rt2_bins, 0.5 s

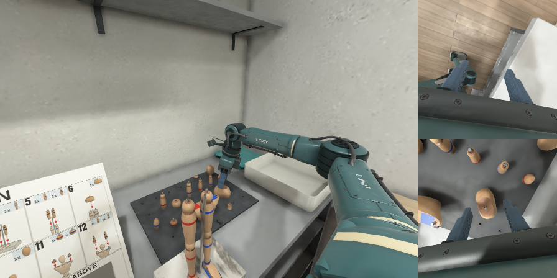R 510 -476 77, 17 11 -98, 52 -85 -1, 57. L 182 511 101, 1 0 -100, 99 10 1, 66. Base. Head -40 20. Camera 101 -60 463, 72 -60 -34, -64 -77 0

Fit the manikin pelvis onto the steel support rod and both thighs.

0 126 131 97 128 128 128 124 128 128 128 128 128 128 103 128 128 128 128 128
